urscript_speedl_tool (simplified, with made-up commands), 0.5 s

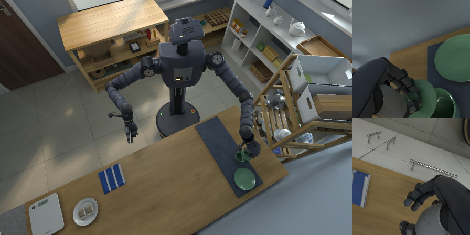R -295 1051 360, 11 33 -94, -4 94 33, 24, tips 15 27 124, 24 66 125, 6 66 126, -10 40 66, -22 39 59. L 478 1073 285, 0 100 0, -80 0 60, 10, tips 16 -35 125, 21 -60 126, 3 -60 126, -12 -54 122, -28 -56 109. Base. Camera 1201, 1 89 45, 100 -1 0

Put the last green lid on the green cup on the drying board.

right: speedl(in_tool([0.000, 0.000, 0.000, 0.00, 0.00, 0.00]), a=5)
right: rq_move(191)
right: set_thumb([0.000, 0.000, 0.000])
right: set_index([0.000, 0.000, 0.000])
right: set_middle([0.000, 0.000, 0.000])
right: set_ring([0.000, 0.000, 0.000])
right: set_little([0.000, 0.000, 0.000])
left: speedl(in_tool([0.033, 0.031, 0.064, 0.00, 0.00, 0.00]), a=5)
left: rq_move(255)
left: set_thumb([0.000, 0.000, 0.000])
left: set_index([0.000, 0.000, 0.000])
left: set_middle([0.000, 0.000, 0.000])
left: set_ring([0.000, 0.000, 0.000])
left: set_little([0.000, 0.000, 0.000])
set_base([0.000, 0.000, 0.000])
